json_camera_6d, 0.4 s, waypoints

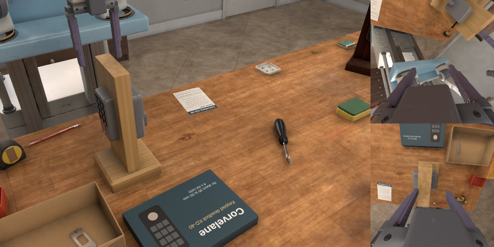R -179 -143 714, 0 80 60, -86 31 -41, 68. L -7 -335 872, -80 50 34, -27 22 -94, 80. Camera 649, -1 -80 -60
{"right": {"position": [-0.179, -0.143, 0.714], "rotation": [0.517, 0.513, -0.685, -0.856, 0.310, -0.413], "gripper": 0.068}, "left": {"position": [-0.007, -0.335, 0.872], "rotation": [0.540, 0.841, 0.039, -0.270, 0.217, -0.938], "gripper": 0.080}}

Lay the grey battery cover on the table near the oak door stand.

{"right": {"position": [-0.161, -0.132, 0.727], "rotation": [0.517, 0.510, -0.688, -0.856, 0.313, -0.411], "gripper": 0.068}, "left": {"position": [-0.012, -0.246, 0.868], "rotation": [0.260, 0.906, 0.334, 0.137, 0.308, -0.942], "gripper": 0.080}}
